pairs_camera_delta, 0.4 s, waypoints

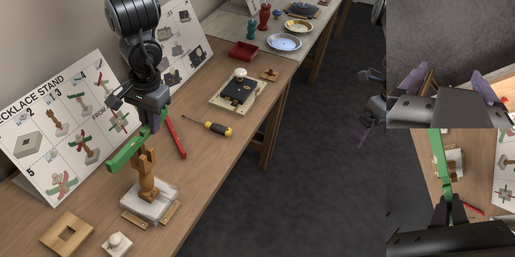R -102 -7 783, 1 71 71, -87 -34 35, 13. L 452 20 811, 0 71 70, -95 23 -23, 94. Base. Camera 1580, 0 -71 -70

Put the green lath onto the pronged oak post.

R: position x=-1 y=+12 z=+8 rotation rx=-0.4 ry=+0.9 rz=+1.6 grip=-7 | L: position x=+0 y=+0 z=+0 | base forward=+0 left=+0 turn_left=+0.0
